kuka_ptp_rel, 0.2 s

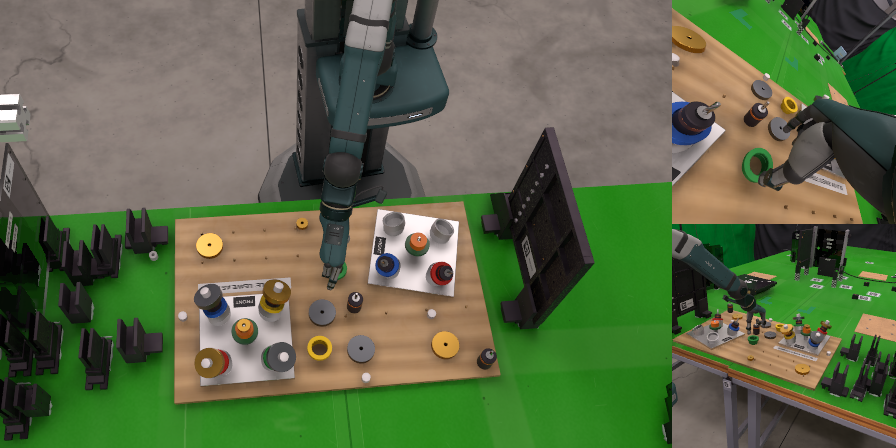R joints 23 14 117 12 0, 547 -193 80, 0 0 -100, 92 -39 0, 49, tips 15 3 125, 15 91 126, 6 44 74. Torso joints 486. Base. Camera 1157 -405 1448, -46 15 -88, 22 97 6

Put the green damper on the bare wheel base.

GRIP(62.0)
SET_thumb({thumb_x -0.1, thumb_y -8.4, thumb_z 0.1})
SET_index({index_x 3.9, index_y 9.3, index_z 0.0})
SET_middle({middle_x -2.0, middle_y 12.0, middle_z 33.1})
